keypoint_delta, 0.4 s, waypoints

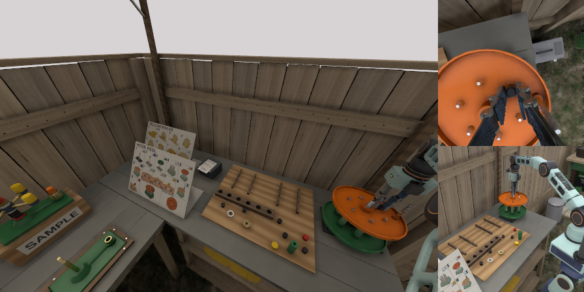R 685 548 366, 1 100 2, 91 0 -41, 20. Base. Camera 728, 0 57 82, 100 0 0

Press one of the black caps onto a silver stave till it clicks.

R500523501516500490480500506 B500500500
